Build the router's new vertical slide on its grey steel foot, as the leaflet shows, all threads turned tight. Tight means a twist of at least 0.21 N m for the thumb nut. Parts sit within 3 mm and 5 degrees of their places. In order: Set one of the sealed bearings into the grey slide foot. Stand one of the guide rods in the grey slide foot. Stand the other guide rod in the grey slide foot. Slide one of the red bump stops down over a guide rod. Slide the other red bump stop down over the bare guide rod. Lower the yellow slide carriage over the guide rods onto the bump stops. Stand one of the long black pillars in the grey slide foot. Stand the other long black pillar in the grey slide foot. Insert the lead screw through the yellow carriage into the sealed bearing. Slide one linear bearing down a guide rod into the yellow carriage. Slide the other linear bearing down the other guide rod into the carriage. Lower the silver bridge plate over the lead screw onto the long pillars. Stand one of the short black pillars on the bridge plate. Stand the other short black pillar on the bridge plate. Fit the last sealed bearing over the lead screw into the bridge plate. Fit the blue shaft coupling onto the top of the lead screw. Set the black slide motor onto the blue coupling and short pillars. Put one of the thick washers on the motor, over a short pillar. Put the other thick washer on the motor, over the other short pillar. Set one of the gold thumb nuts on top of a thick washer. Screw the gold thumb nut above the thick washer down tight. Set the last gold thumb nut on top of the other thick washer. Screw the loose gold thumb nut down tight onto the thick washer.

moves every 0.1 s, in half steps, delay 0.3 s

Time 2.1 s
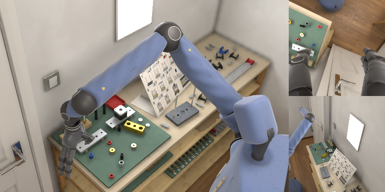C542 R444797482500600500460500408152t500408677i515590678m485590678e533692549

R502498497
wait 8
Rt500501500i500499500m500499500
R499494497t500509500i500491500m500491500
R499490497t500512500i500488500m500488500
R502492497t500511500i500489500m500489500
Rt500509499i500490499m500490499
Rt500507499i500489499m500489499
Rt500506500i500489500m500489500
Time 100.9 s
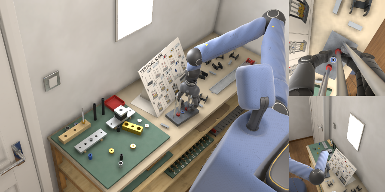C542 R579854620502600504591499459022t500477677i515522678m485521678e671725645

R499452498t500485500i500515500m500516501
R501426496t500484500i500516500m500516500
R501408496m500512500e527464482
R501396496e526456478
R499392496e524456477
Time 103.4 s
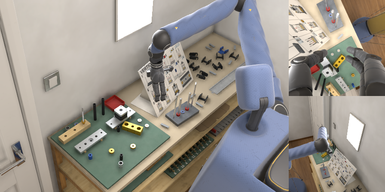C542 R530811595511599497518495402056t500460677i515538678m485538678e622690631

R435542463503538497500e421538494
R437548465501536496500e423544495
R441564466501534496500e422554496
R446578469502530499500e428564500
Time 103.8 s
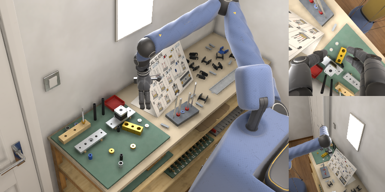C542 R516819587514599495490497401056t500460677i515538678m485538678e603694629

R462586478502520499500e441566503
R479584486502512501500e461562508
R492564492501506502500e477548509
R499542496e488532507
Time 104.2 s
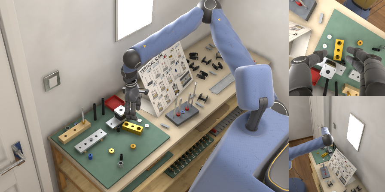C542 R504834581516599493466499406056t500460677i515538678m485538678e585705627

R501518498
R499504498
hold
hold
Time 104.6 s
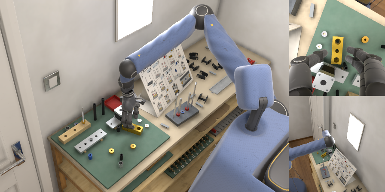C542 R502847580516599493463499407056t500460677i515538678m485538678e579714628

R501512496
R501528496498502499500
R501536496
R501536498
R501530496
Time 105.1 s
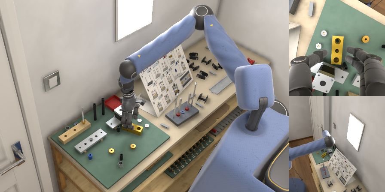C542 R502848580515599493463499407056t500460677i515538678m485538678e578716629

R501520496
R501508498
hold
hold
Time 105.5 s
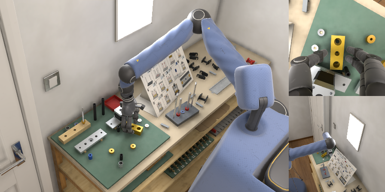C542 R502856580515598492462498407056t500460677i515538678m485538678e577722630

R499498496
hold
hold
Rt500505500i500495500m500495500
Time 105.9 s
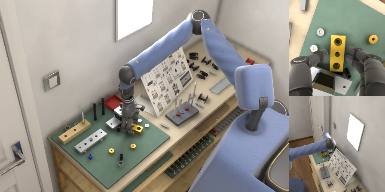C542 R502858580515599492462498407056t500460677i515538678m485538678e576723630

hold
Rt500506500i500495500m500495500
Rt500506500i500495500m500495500
Rt500506500i500495500m500495500
Rt500506500i500495500m500495500
